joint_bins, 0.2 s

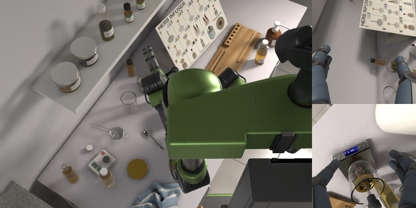R joints -35 14 71 -22 -90 -76, 462 50 77, -11 28 -95, -37 88 30, 100, tips 0 -59 146, 12 58 147, -12 58 147. L joints 22 -10 122 21 -84 4, 550 335 305, 92 14 -36, -27 -43 -86, 126, tips 0 75 145, 12 -74 147, -12 -74 147. Torso joints 751. Base. Camera -367 270 1588, 49 4 -87, 1 -100 -5

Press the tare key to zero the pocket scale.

128 129 126 128 129 128 202 128 128 128 128 128 128 128 128 128 128 128 128 128 128 128 255 128 128 128 128 128 128 128 128 128 128 128 128 128
